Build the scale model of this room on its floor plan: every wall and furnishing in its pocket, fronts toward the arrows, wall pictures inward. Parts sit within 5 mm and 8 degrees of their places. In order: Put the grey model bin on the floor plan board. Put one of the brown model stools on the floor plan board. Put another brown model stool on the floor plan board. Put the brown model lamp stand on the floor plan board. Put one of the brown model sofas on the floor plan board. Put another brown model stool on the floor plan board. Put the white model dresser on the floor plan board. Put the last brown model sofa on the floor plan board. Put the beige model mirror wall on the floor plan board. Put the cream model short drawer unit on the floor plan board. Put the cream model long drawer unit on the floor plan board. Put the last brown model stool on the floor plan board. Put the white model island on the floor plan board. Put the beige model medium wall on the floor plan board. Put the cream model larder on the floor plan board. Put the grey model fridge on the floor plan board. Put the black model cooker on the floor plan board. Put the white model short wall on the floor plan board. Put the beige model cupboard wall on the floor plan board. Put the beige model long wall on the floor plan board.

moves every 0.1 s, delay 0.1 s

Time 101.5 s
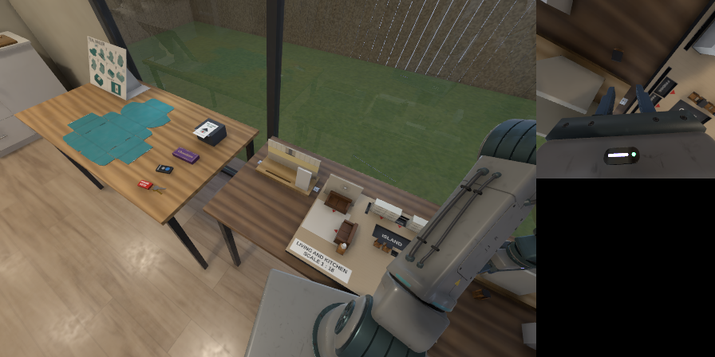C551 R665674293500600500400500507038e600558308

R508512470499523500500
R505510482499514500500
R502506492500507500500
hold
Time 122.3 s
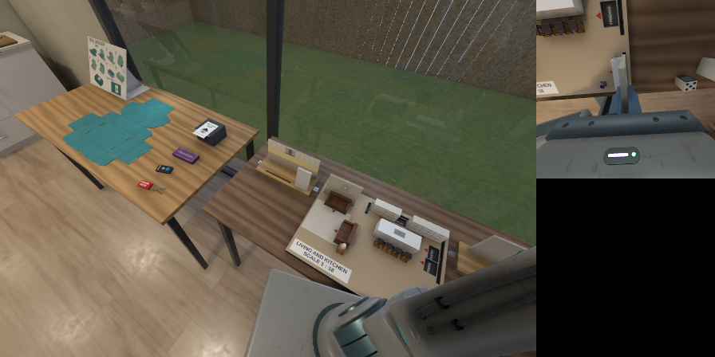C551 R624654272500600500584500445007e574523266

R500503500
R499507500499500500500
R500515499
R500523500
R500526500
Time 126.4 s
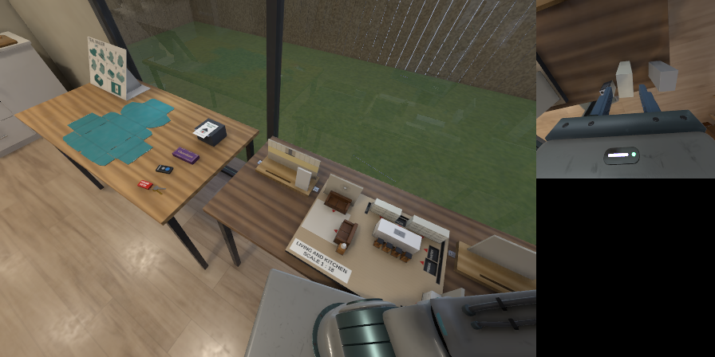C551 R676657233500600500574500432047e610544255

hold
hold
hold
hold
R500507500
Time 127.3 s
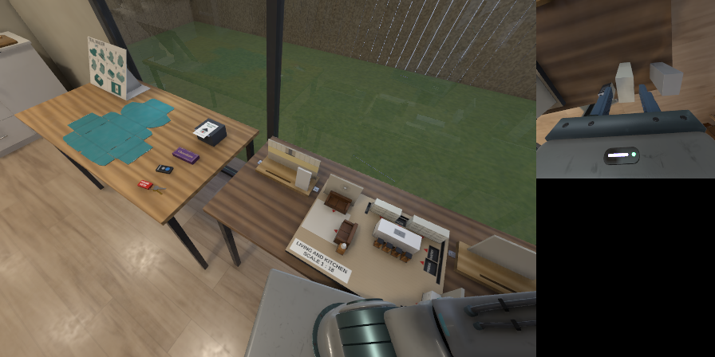C551 R676664233500600500574500432047e614548255

R500517500
R499510500
R499505500
R500502500
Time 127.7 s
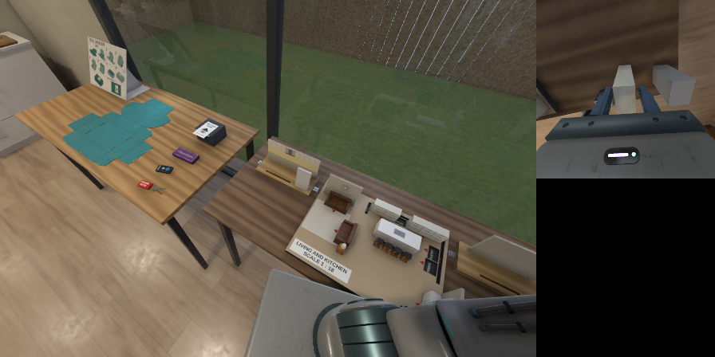C551 R676671233500600500574500432047e616551254

hold
hold
R500499500500500500471
hold
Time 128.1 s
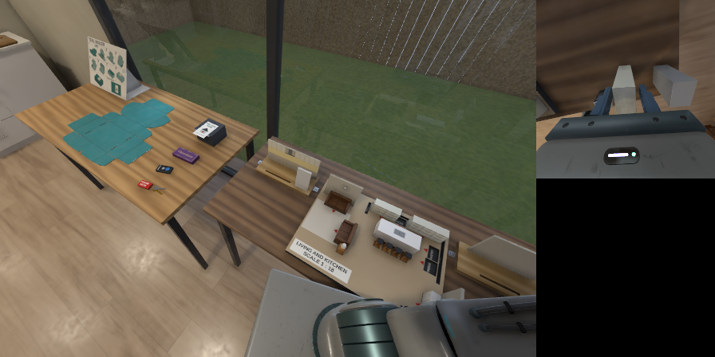C551 R676671233500600500574500432047e617551254

hold
hold
hold
hold
R498494504500504501500
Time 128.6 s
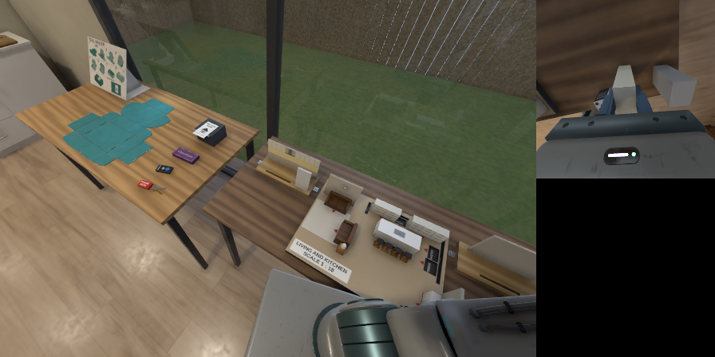C551 R676671233500600500574500432031e617551254

R495488510500510501500
R492483520500519500500
R489481527500526500500e485487529
R488482533500532500500e484488533
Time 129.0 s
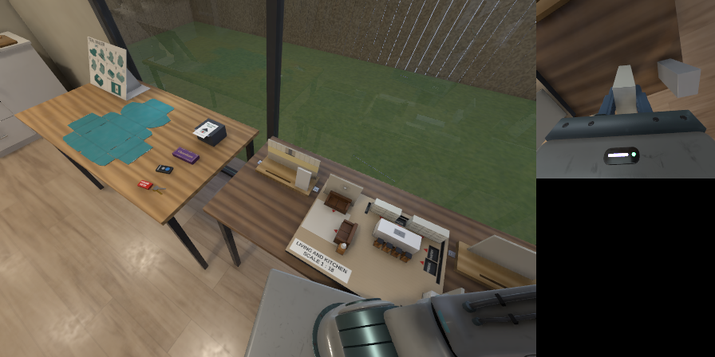C551 R673665241500600500554500416031e612546262

R487486535500535501500
R487489536500536501500
R487491536500536500500
R487493536500535500500
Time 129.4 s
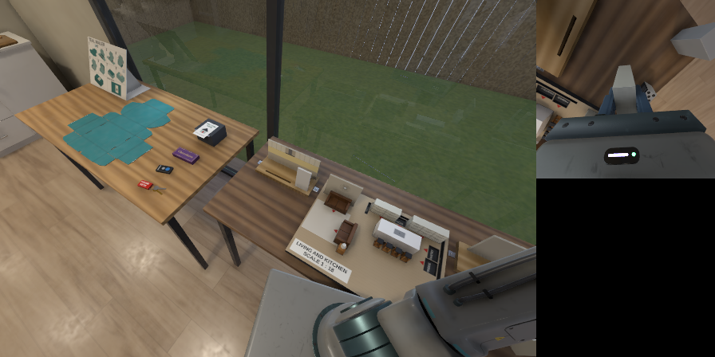C551 R668660256500600500505500400031e605543275

R487495535500535501500
R487498535500536501500
R487499535500536500500
R487500535500536500500
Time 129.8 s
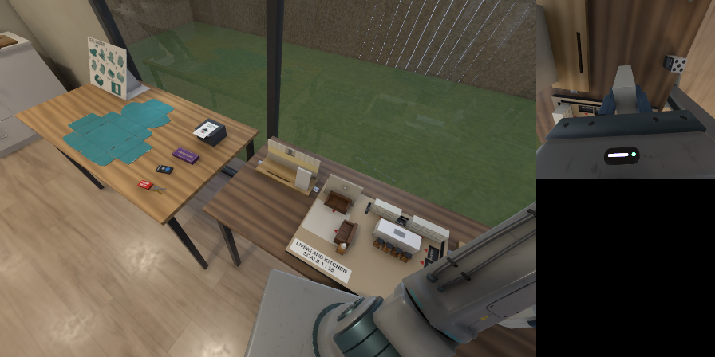C551 R662659271500600500455500411031e598542287

R488500535500536500500
R488502535500536500500
R488502535500536500500
R487502534500536500500
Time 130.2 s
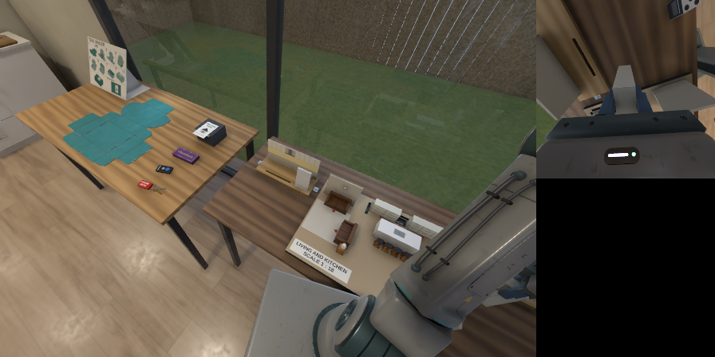C551 R658659285500600500416500445031e592543298

R487503534500536500500
R487503534500536500500e481511530
R488503533500536500500
R487504534500536500500
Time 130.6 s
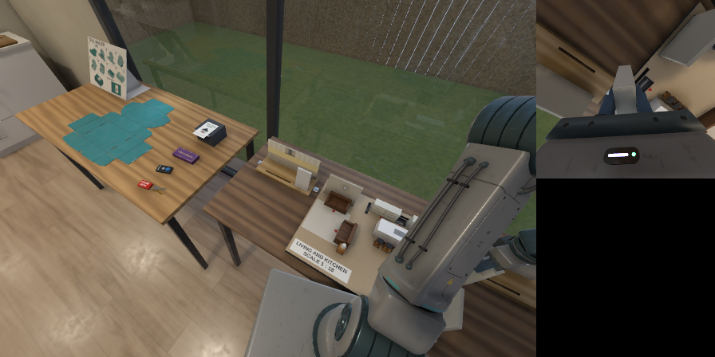C551 R652660300500600500400500495031e583548311

R487504533500535500500
R488503532500534500500
R489502528500531500500
R491502521500523500500
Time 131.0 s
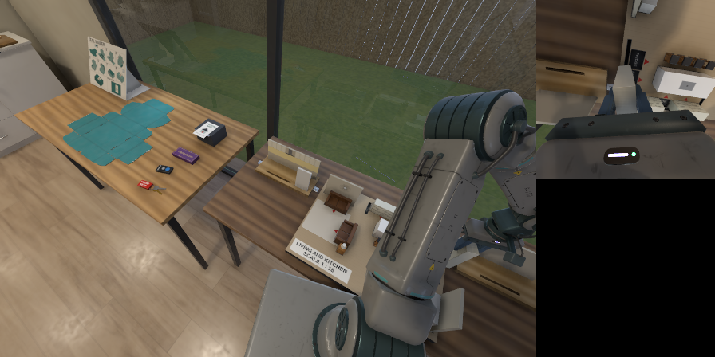C551 R647662313500600500410501543031e575553320

R495502513500514500500
R498501506500507500500
hold
hold
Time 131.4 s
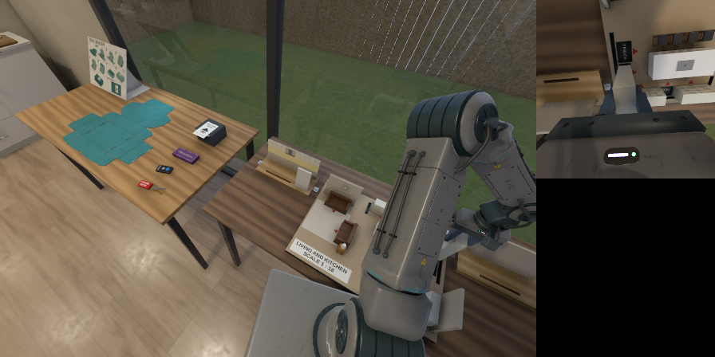C551 R646662317501600499416501555031e573554323

hold
R500505499500500501500
R500510499
R500512500
R500510500
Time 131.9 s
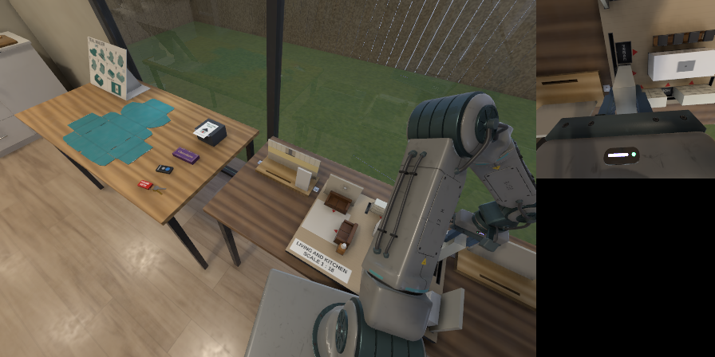C551 R646665317500600500416500555031e574556324

R499508500
R500506500
R500503500
hold
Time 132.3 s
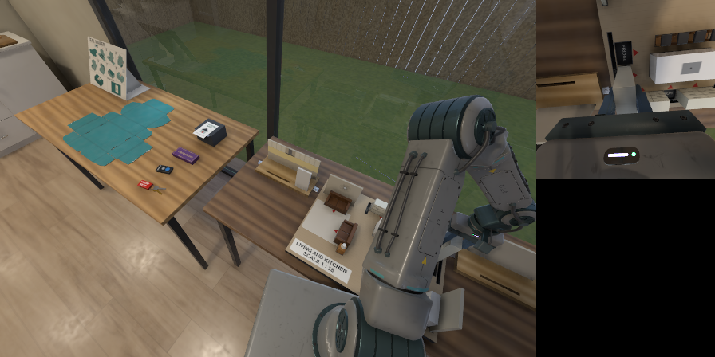C551 R646668317500600499416500555031e576557324

hold
R500501500499500500510
hold
hold
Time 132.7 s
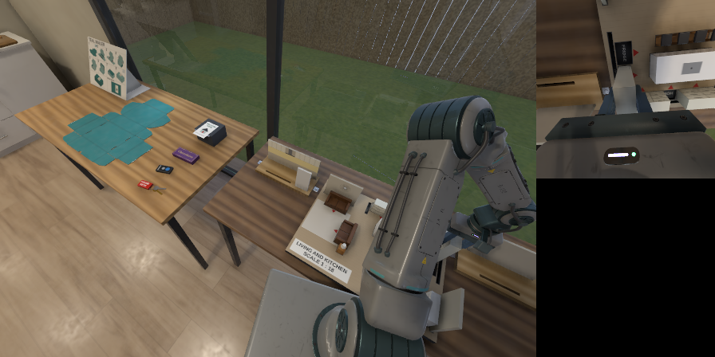C551 R646668317500600499416500555041e575558325

hold
hold
hold
R500490500
R500480500
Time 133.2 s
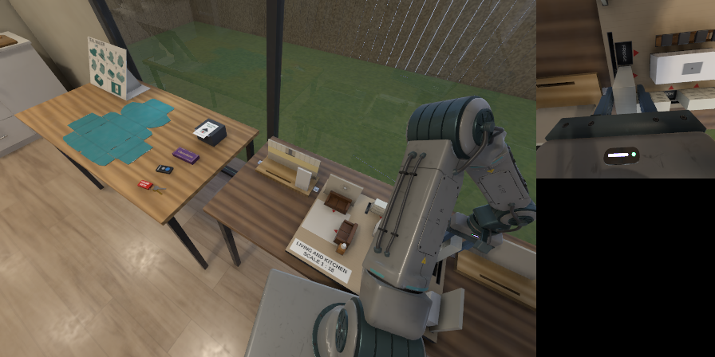C551 R646667317500600499416501555041e575557324

R500471500
R500470499
R503472493e493489492
R507477485e500492491
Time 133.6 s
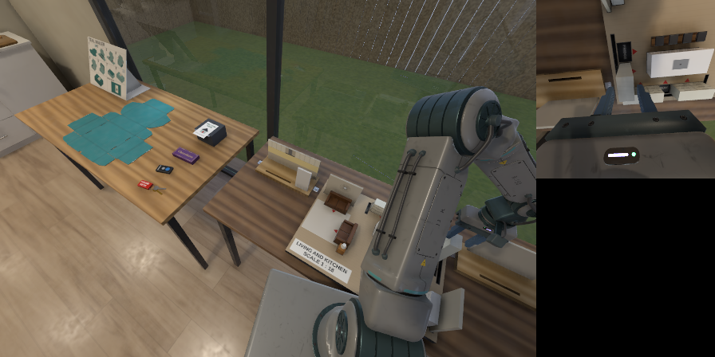C551 R646657316500600499416501555041e572552322

R515483470500501500500e511493488
R521488457500502500500
R525493448500503500500
R526497445500503500504
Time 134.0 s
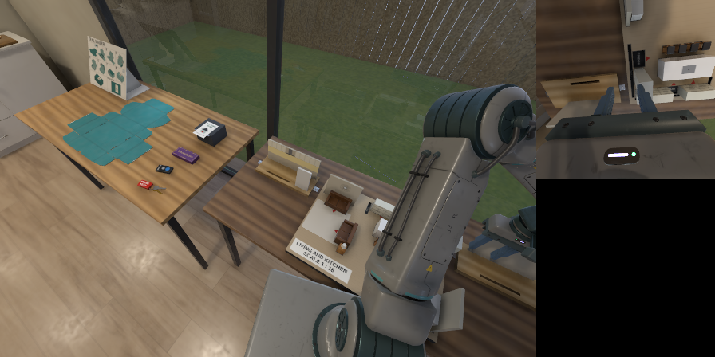C551 R652650302500600499417500556041e575549317

R527501443500503500500
R527504443500502500503
R527506443500502500500
R527507444500503500503
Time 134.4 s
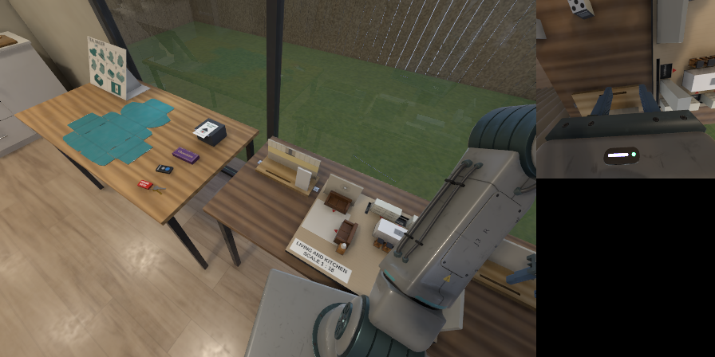C551 R665651275499600499420500560048e594551306

R526509443500503500500
R527510443500503499500
R527511443500503499500
R527511444
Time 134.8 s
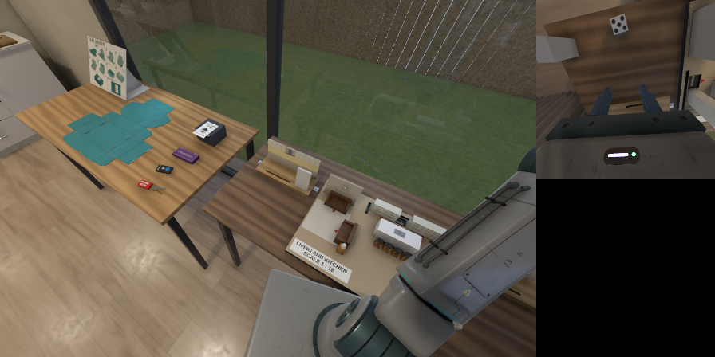C551 R676655251499600499423500563051e610557294

R526511444500502500500e535523468
R526510444500503499500
R525510446500503499500
R522509451500502499500
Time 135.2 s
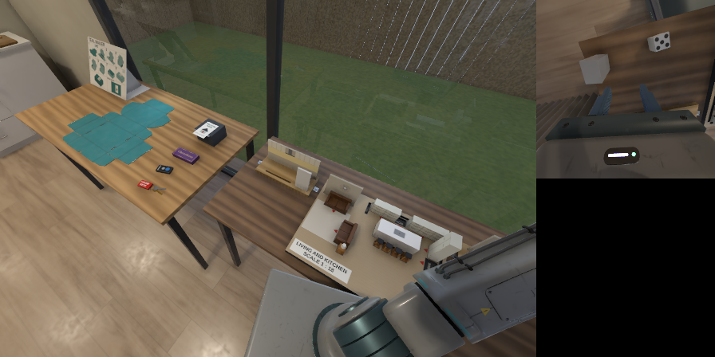C551 R687660228499600499425500566051e624567279

R516507464500502500500
R510505479
R505503491
hold
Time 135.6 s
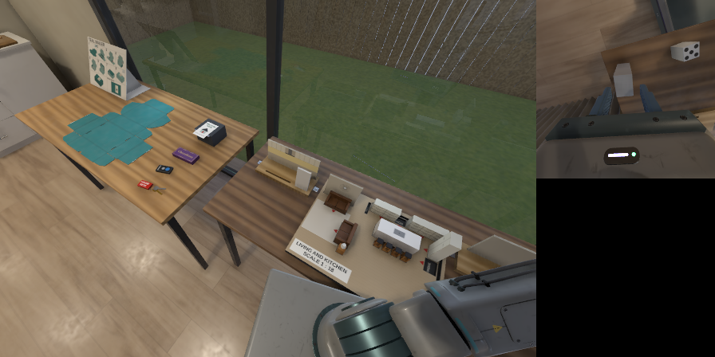C551 R692662217499600500426500567051e629573270

hold
hold
hold
R500507500
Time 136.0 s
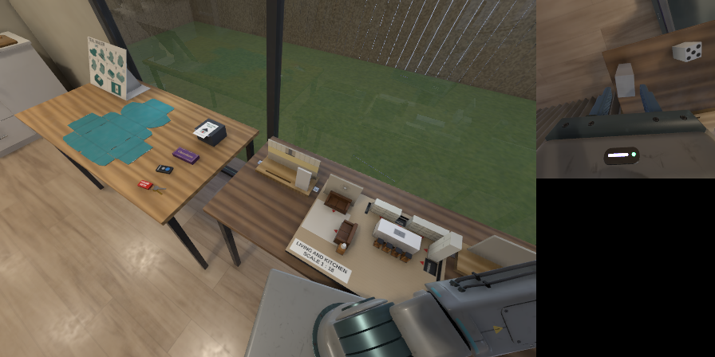C551 R692662217499600499426500567051e629573270

R500516500500499500500
R500523500
R499525500
R499522500
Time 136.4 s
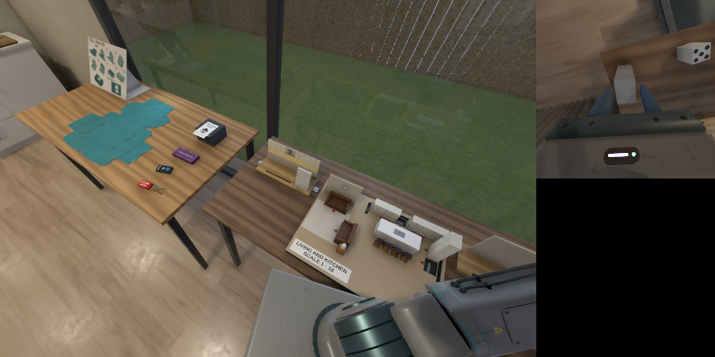C551 R692670217499600499425500566051e631577270

R500517500
R500511500
R500505500
hold
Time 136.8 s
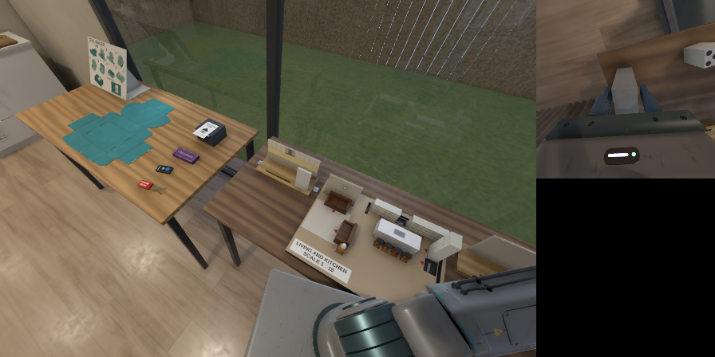C551 R692676217499600499425500567051e632579269

R500500500
R500500500500500500472
hold
hold
hold
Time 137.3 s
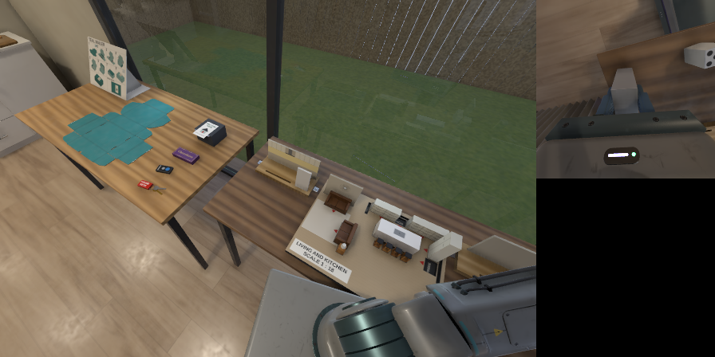C551 R692676217499600499425500567035e632579269

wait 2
R497494504500496500500
R494488510500490500500
R489481519500481499500
R485479526500473500500e482473519
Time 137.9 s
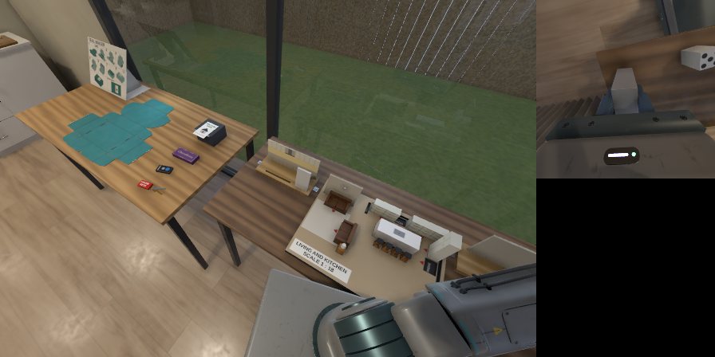C551 R690673219500600499419500559035e629574272

R482479532500467500500e479471520
R480481534500465500500
R479481534500464500500
R479481534500463500500
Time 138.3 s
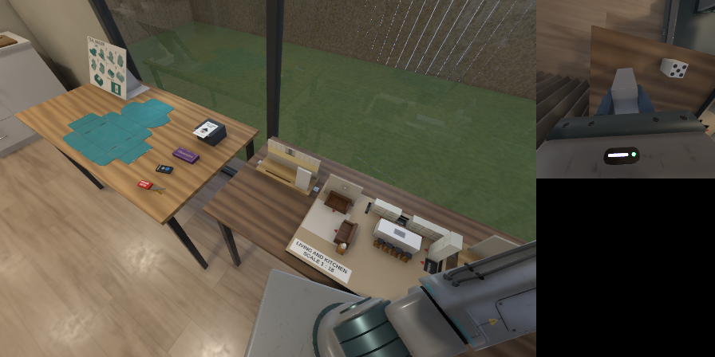C551 R684665231500600499402501521035e622564278

R479483535500463501500
R478484535500464501500
R478484534500464500500
R478484534500464500500
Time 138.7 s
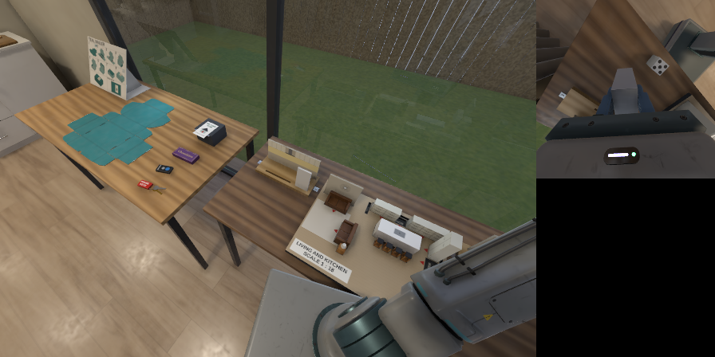C551 R674657247500600499408500462035e607548283

R479485534500464501500
R479486534500464501500
R479487534500464500500
R478487534500464500500
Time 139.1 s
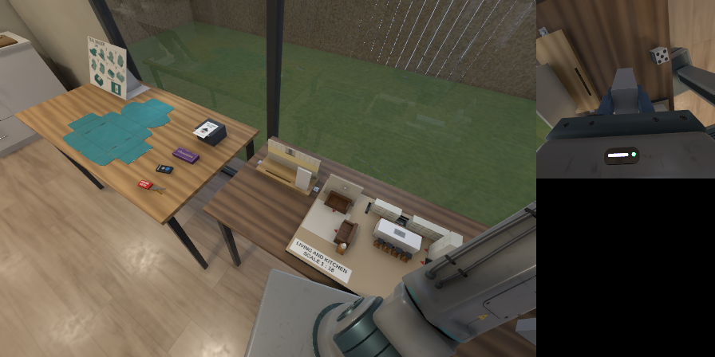C551 R665651262500600499440499420035e596539283

R478488534500464500500
R478489534500464501500
R479489534500464501500
R479489533501464500500
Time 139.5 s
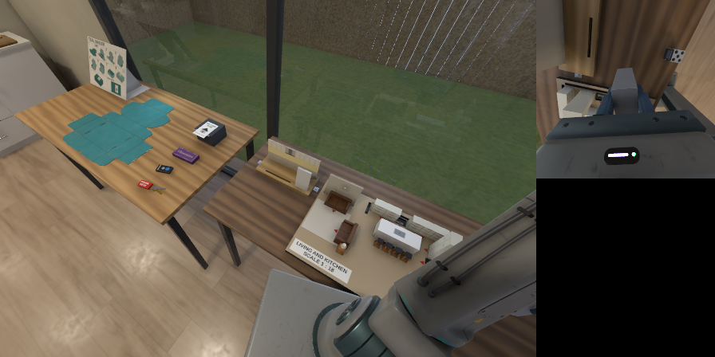C551 R656646276500600499489499401035e586532282

R479490533501464500500
R479490533500464500500
R479491534499464500500
R479492533500464500500
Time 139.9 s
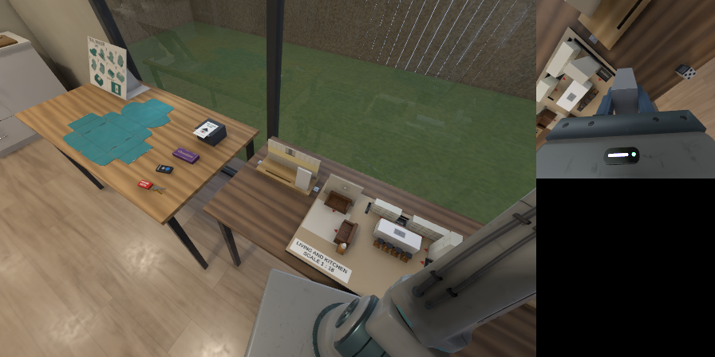C551 R648643289500600500535500406035e580529280

R481493531500466501500
R483494528500469501500
R488495521500477500500
R492496513501486500500
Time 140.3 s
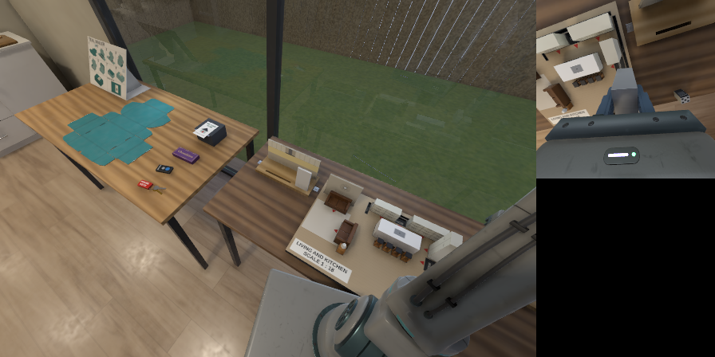C551 R639639303500600499579500439035e574526279

R496498506501494500500
hold
hold
hold
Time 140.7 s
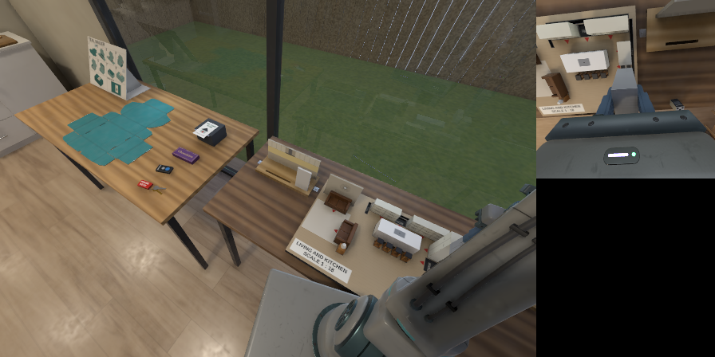C551 R638639305500600500584500445035e574526279

R500505499
R500511500
R500521500
R500529500
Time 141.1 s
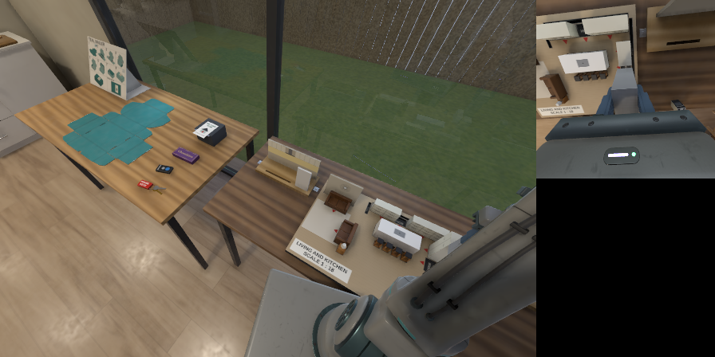C551 R638642305500600500584500445035e575527280

R500539500
R500545500
R500543499
R500536500
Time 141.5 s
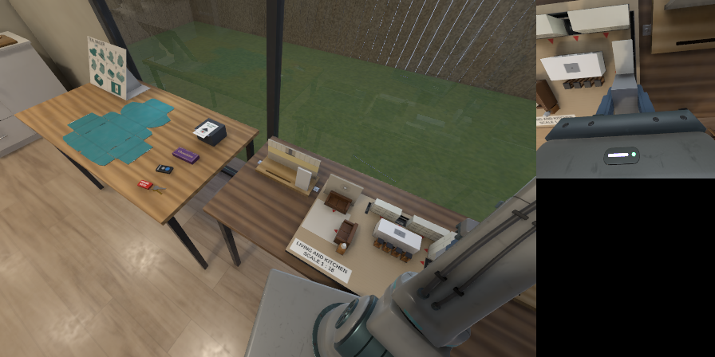C551 R638659305500600500584500445035e583532286

R500527500
R499521500e511511510
R500515500
R500510500
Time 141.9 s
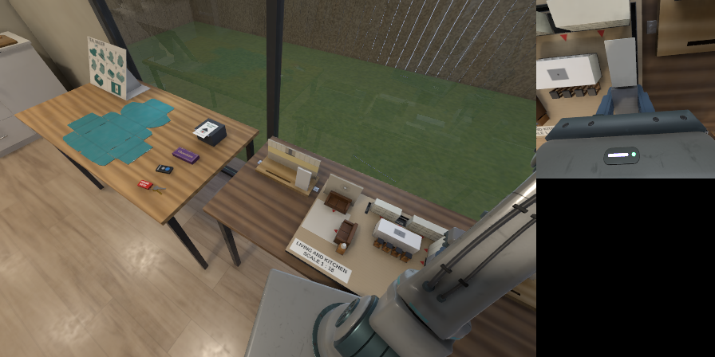C551 R638670305500600500584500445035e590538291

R500507500
R500506500
hold
hold
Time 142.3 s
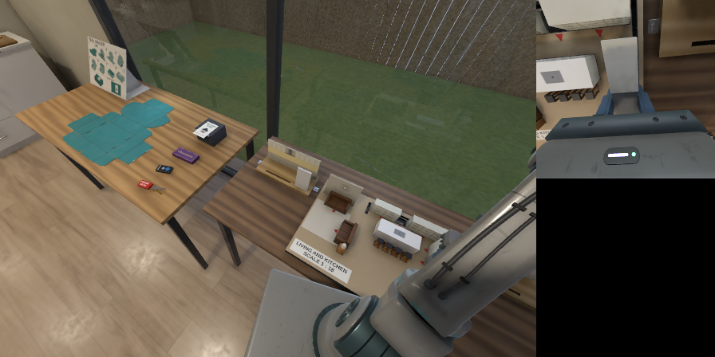C551 R638673305500600500584500445036e592540292

R499500500500500500510
hold
hold
hold
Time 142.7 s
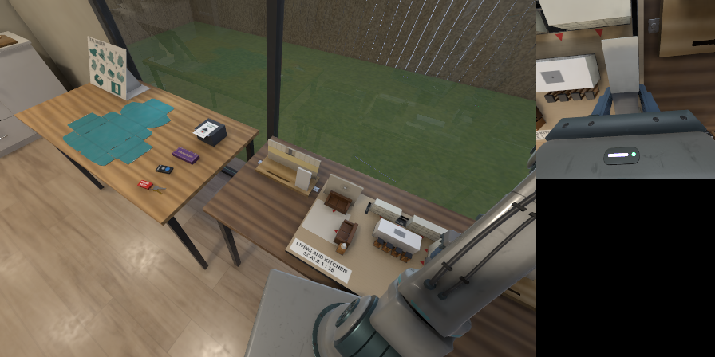C551 R638673305500600500584500445046e592540293

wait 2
R500490500
R500480500
R500472500
R500470498
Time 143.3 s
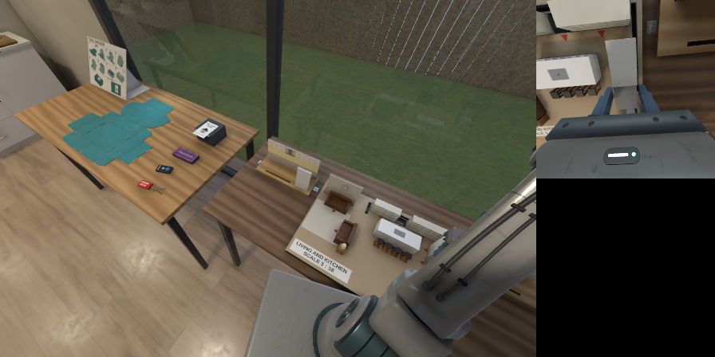C551 R638666305500600500584500445046e588537290

R503474492500504500500
R505481483500510500500
R509491467500519500500
R512498452500528500500
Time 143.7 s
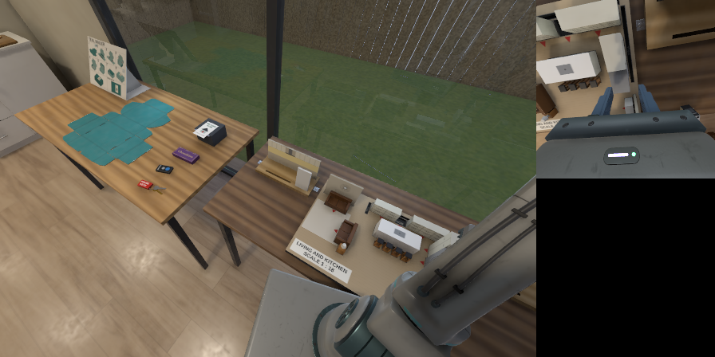C551 R640658298500600500575500434046e584532285

R515505442500534500500
R517510438500537500500
R517514437499538500500
R517517437499538500503
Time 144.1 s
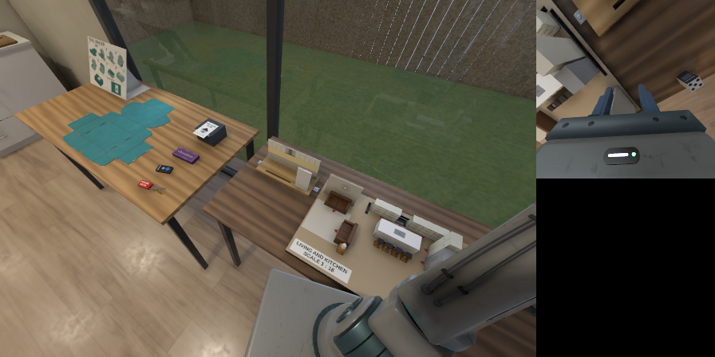C551 R646662273500600500531500405046e591534280

R517518437500537500500
R516519436500537500500
R516518439500535500500
R514518446500532500500
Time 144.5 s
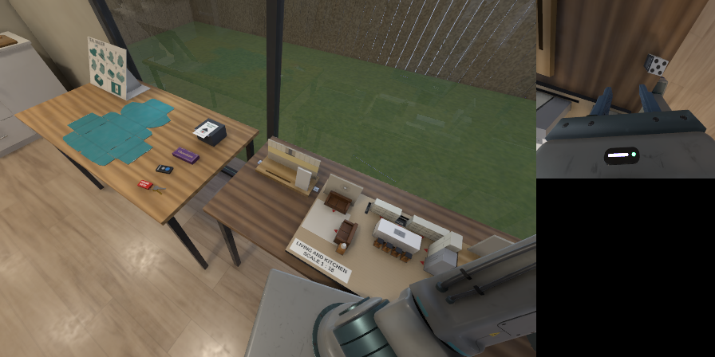C551 R653670246500600500478500402049e605542272

R510515461500524500500
R506511476499515500500
R503506489499507500500
hold
